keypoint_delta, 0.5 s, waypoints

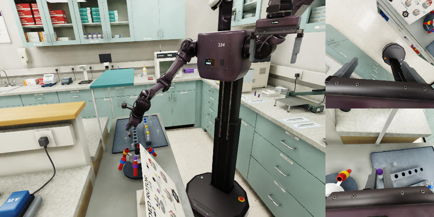R -238 488 964, -55 79 27, -2 -34 94, 14. L 352 76 600, 0 100 0, -72 0 70, 110. Base. Camera 684, -2 36 93, 100 5 0

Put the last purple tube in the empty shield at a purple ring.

R575501371501494522493490506 L502500499499501500499501500 B500500500
